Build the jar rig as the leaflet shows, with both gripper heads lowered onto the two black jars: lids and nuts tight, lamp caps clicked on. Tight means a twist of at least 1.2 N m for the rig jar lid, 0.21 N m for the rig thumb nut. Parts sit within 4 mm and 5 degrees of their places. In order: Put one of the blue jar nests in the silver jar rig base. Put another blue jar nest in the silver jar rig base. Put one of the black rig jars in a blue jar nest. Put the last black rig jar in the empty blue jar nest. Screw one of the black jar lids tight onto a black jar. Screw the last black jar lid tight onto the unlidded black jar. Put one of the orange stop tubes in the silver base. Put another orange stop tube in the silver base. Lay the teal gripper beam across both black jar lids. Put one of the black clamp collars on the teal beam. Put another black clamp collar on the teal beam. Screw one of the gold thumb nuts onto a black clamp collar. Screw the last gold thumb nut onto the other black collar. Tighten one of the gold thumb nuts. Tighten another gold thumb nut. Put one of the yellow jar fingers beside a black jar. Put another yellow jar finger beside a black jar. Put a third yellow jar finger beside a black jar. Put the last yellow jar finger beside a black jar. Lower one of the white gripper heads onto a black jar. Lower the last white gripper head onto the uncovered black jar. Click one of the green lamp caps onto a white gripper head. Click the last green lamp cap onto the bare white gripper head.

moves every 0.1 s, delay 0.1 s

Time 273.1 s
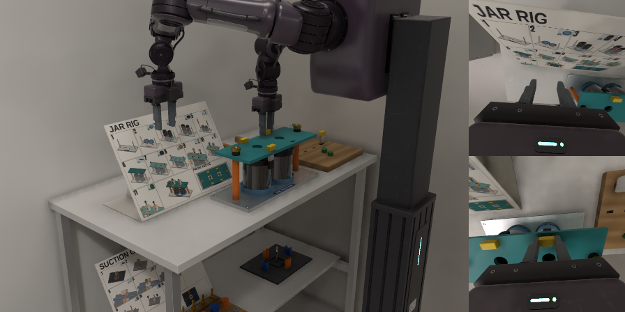C519 R528628671499600499566501575031e586522701 L449606613500600500566500575042e467514545

hold
R501500500
R501500500500500500515
R501500500500500500514
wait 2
R501498500
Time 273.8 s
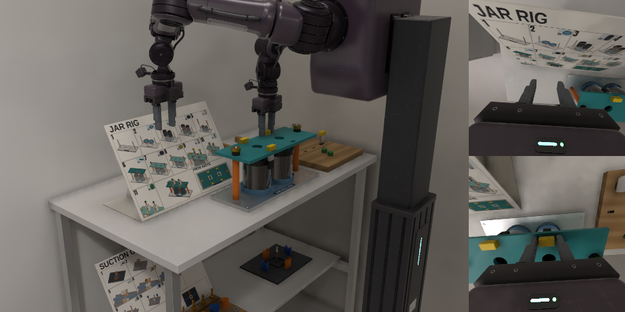C519 R528629671499600499566501575046e586522701 L450606613500600500566500575042e467514545

R502491500
R504484503
R514483515
R524485529e530488509
R530492537e535491509
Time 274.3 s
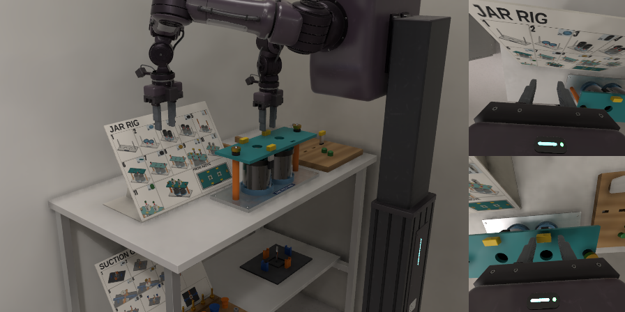C519 R529625672499600499566501575045e591519702 L449606613500600500566500575042e467514544

R533498541e538496508
R534502541
R533504540501500499500
R532507540e533511503
R531510540
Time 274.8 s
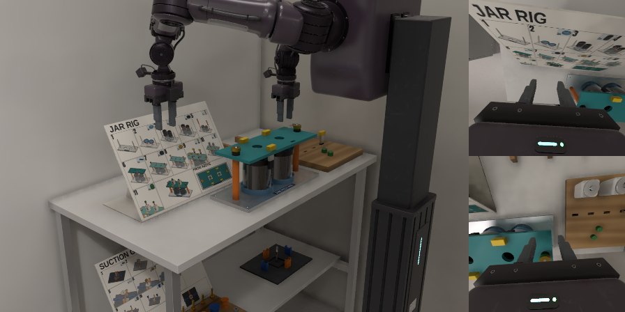C519 R548623695500600499566501575045e613517706 L450606614500600500566500575042e467514545

R532512539e530514500
R532512539e528514499
R533513539
R531513539
R530512539e514510498
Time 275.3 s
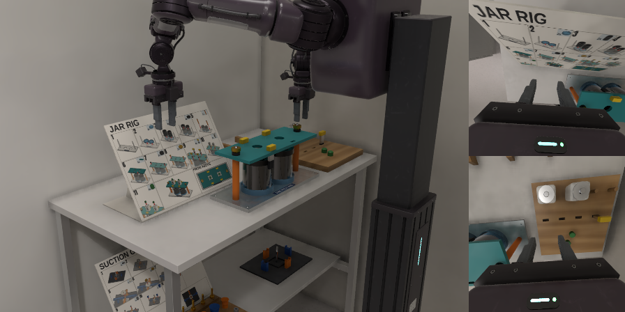C519 R566629718500600500566500575045e630524705 L450606614500600500566500575042e467513545

R531512539
R531512538
R531512538
R531512537
R527511534
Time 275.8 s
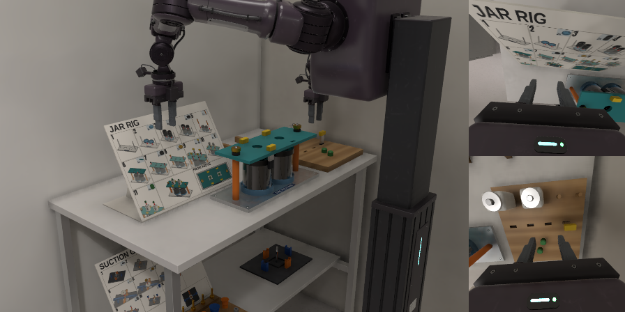C519 R583637740500600499566500575045e636528704 L450606614500600500566500575042e467514545

R518512522
R509512509
R503507502
hold
hold
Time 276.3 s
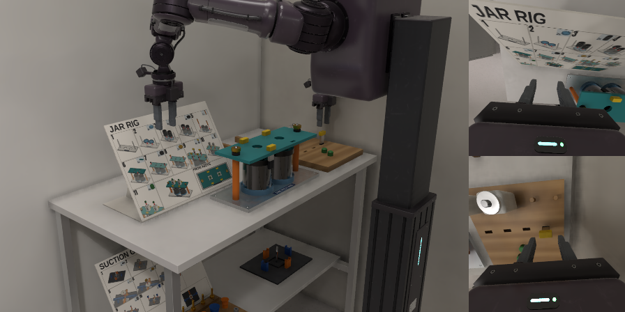C519 R592644751500600499566500575045e634531704 L450606614500600500566500575042e467514545

hold
hold
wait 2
R499499498
R499498497
hold
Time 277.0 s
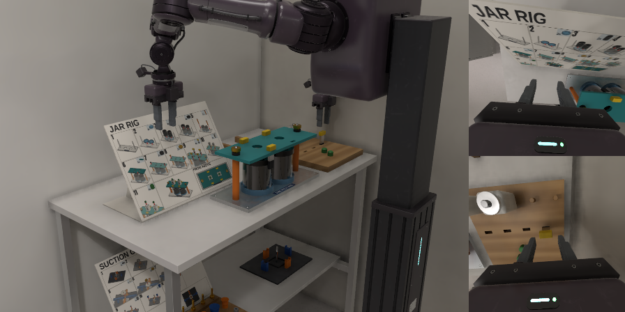C519 R592644750500600500566500575045e634531704 L450606614500600500566500575042e467514545

hold
R500499499
hold
R500501498
R500506498
R500512498
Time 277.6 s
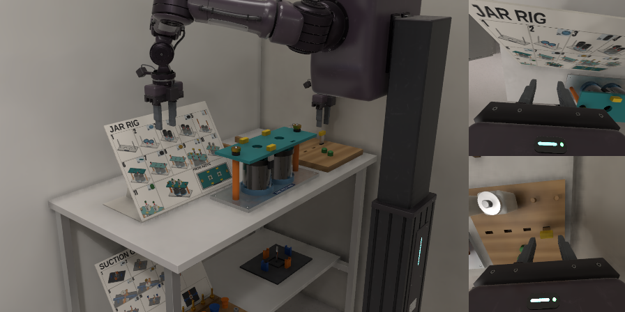C519 R592644750500600500566500575045e634531704 L450606614500600500566500575042e467514545

R501518497
R501518498
R501513498
R500507498
R500502498
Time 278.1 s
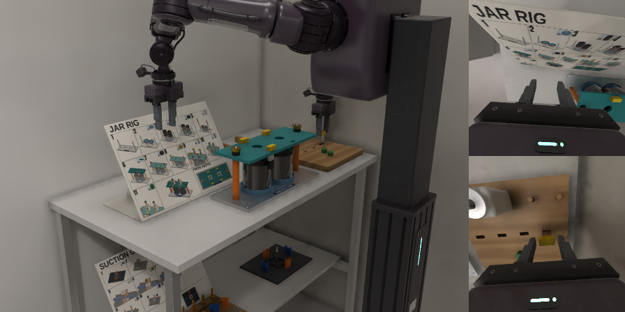C519 R592653750500600500566500575045e630535705 L450606614500600500566500575042e467514545

hold
hold
R500499499500500500473
hold
hold
hold
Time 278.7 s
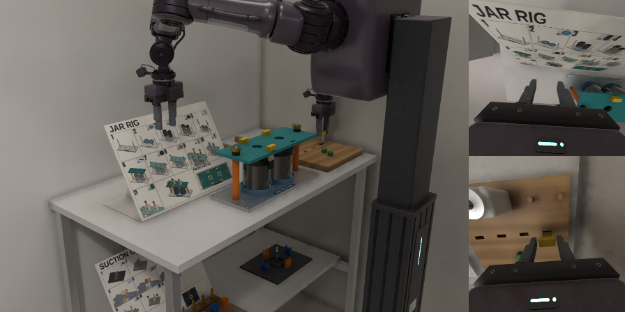C519 R592653750500600500566500575034e629536705 L450606614500600500566500575042e467514545

hold
hold
R500494499
R500487499
R499477495
R497466490
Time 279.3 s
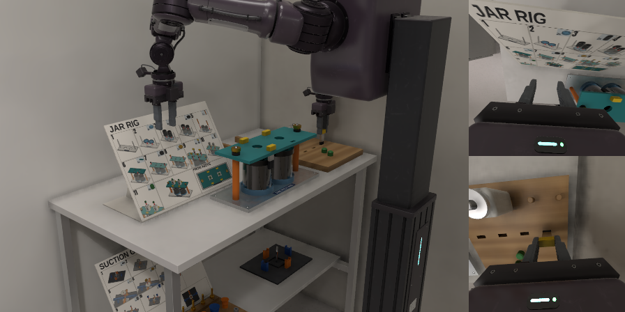C519 R592651750500600500566500575031e631535705 L450606614500600500566500575042e467514545

R492463479
R488467467500501500500
R485472460
R483473458
R482473458
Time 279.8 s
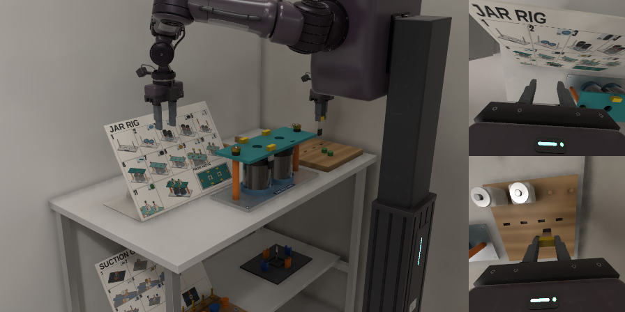C519 R586634737500600501566500575031e642528702 L450606614500600500566500575042e467514545

R483473459
R484473459
R483473458
R483473458
R483474458
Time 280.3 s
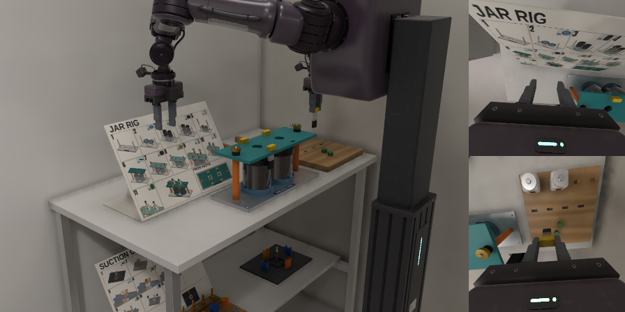C519 R576619715500600501567500575031e645526701 L450606614500600500566500575042e467514545

R483474458e485489506
R483473458e480482506
R483475457e473474505
R483479457e469471504
R482484455e466475504
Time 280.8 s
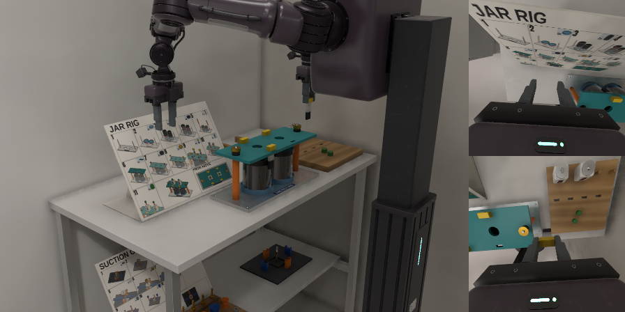C519 R566605692500600501567500575031e637518703 L450606614500600500566500575042e467514545

R481492453e459476502
R481500453e453480500
R481507453e448489498
R482511454
R483512456
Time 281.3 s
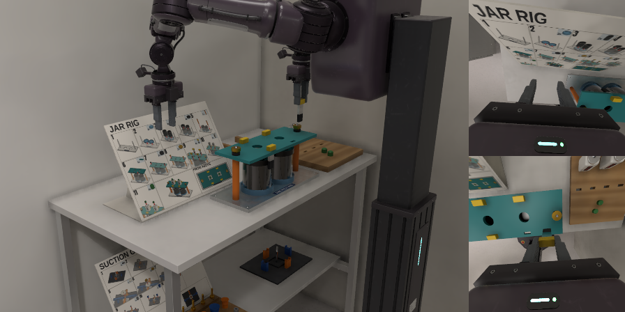C519 R557602670500600501566499575031e613507704 L450606613500600500566500575042e467514545

R487513465
R493514481
R498511493
hold
hold
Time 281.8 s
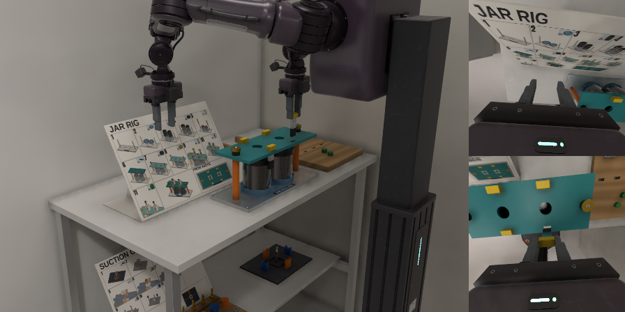C519 R549610652500600500566500575031e594510701 L449606613500600500566500575042e467514545

hold
hold
hold
hold
R502500500
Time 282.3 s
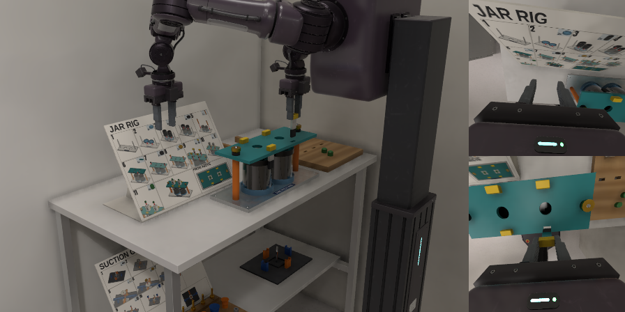C519 R549610652500600500566500575031e594510701 L450606613500600500566500575042e467514545

hold
R502500500
hold
hold
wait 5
R502503500500499500500
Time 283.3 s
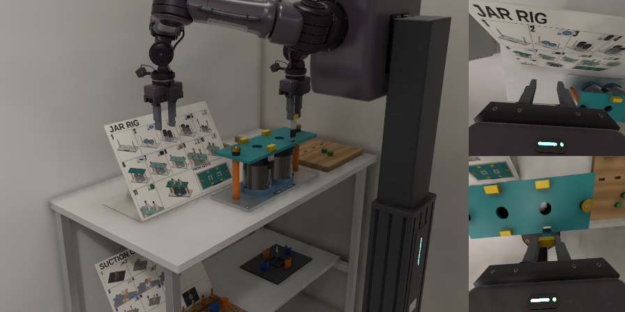C519 R549610653500600500566500575031e594510701 L450606613500600500566500575042e467514545

R502506500
R501507499
R501507499
R501506499
R501505500
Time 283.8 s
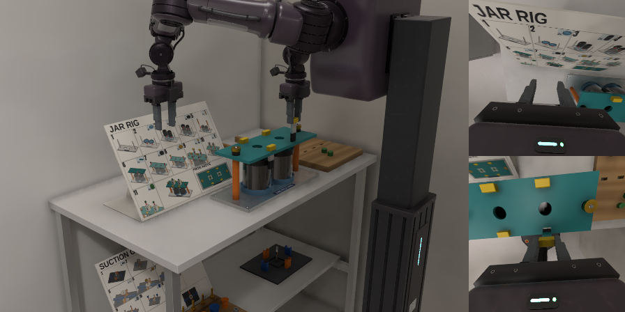C519 R549614652500600500566500575031e593512702 L449606613500600500566500575042e467514545

R502503500
hold
hold
hold
R501505500
R501511500e495504499
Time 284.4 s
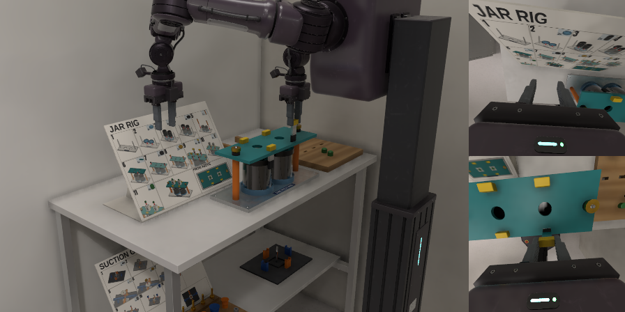C519 R549615652500600500566500575031e593513702 L450606613500600500566500575042e467514545

R501517499
R501520499
R501520500
R502519500
R502514500
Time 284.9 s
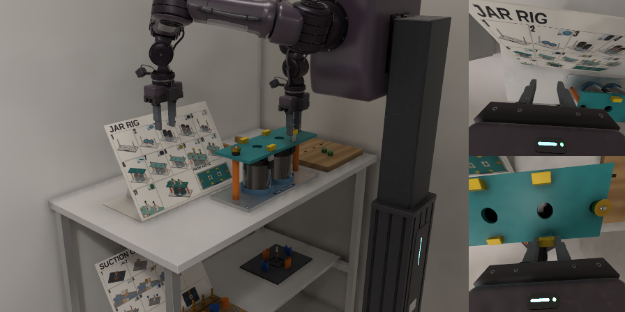C519 R549623652500600500566500575031e590518701 L449606613500600500566500575042e467514545

R501509499
R501504499
hold
hold
R501499500500500500514
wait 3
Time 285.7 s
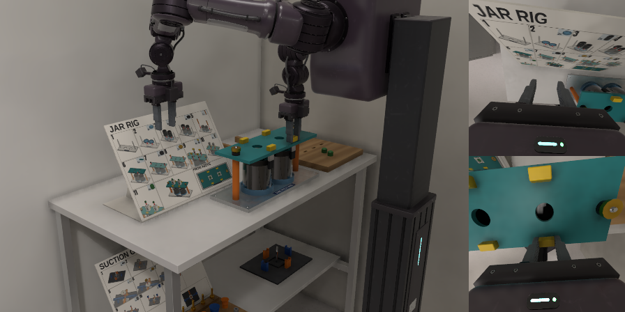C519 R549629652500600500566500575031e589521701 L450606613500600500566500575042e467514545

hold
hold
R502495500
R502488501
R501480510500500501517
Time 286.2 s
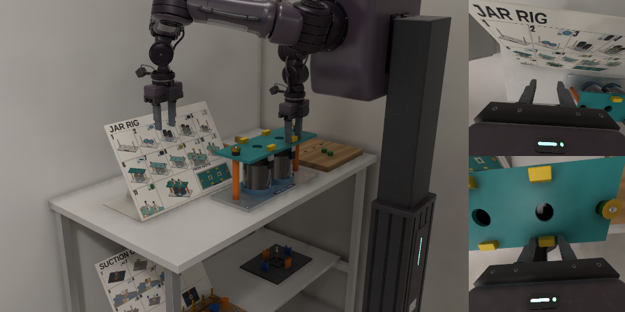C519 R549629652500600500566500575045e589521702 L449606613500600500566500575042e467514545

R501475525
R500477539500501500500e532483506
R500486548e532488505
R500495552500501500500e528497504
R500502553e522501503
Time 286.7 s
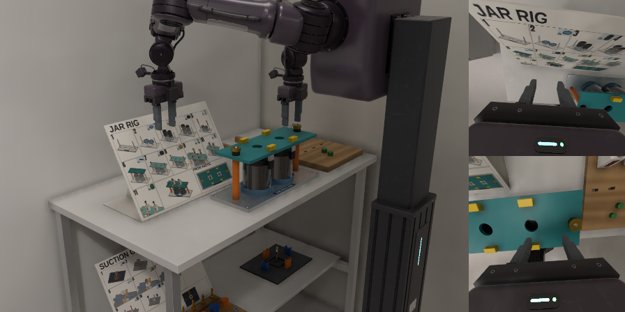C519 R549618668500600500566500575062e604513704 L450606613500600500566500575042e467514545

R500507552500501500500e518505503
R500512551e512514503
R501515550e508515503
R501515550501501500500
R500515550e496512501
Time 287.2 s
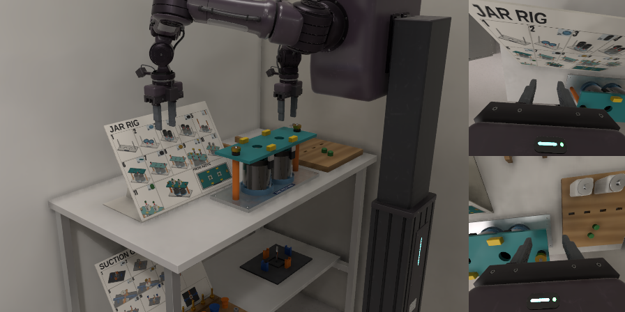C519 R549622695500600499567501574062e614517706 L450606613500600500566500575042e467514545

R499516549500501500500e492516501
R499515549
R499514548501501501500
R500514538
R501515520
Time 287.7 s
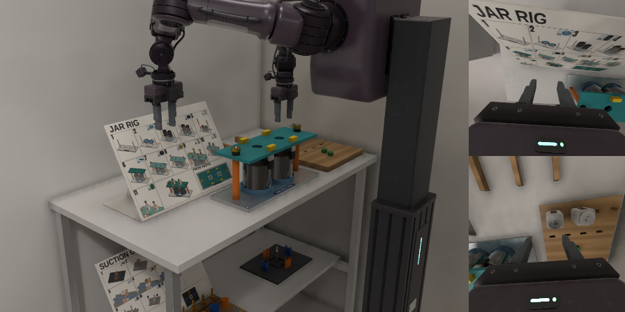C519 R549631726500600499569501573062e611524706 L450606614500600500566500575042e468514544

R501511507
hold
R501500499
hold
hold
